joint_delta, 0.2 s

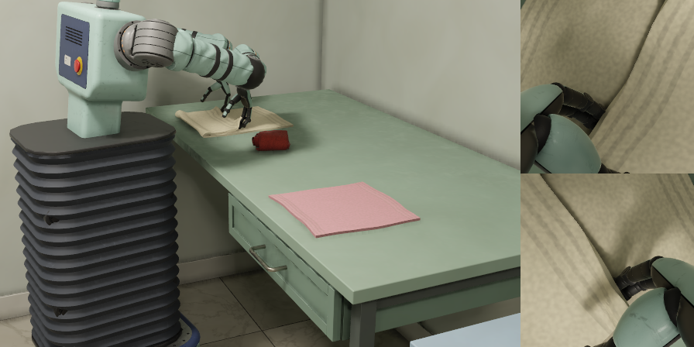R joints 77 13 -64 68 103 -105 96, 462 66 839, -62 1 -78, 78 9 -62, 57, tips 13 4 105, 18 73 106, 3 73 106. L joints 68 58 -67 83 113 -95 43, 498 271 839, -59 20 -78, -71 34 62, 56, tips 12 -4 105, 18 -75 106, 3 -72 106. Torso joints 234. Base. Camera -652 -1872 1445, 50 80 -33, 85 -53 0

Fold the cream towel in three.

R516489491482512479504505t500497500i500503500m500503500 L512496490504491486513506t500503499i500498500m500495499 B500500500
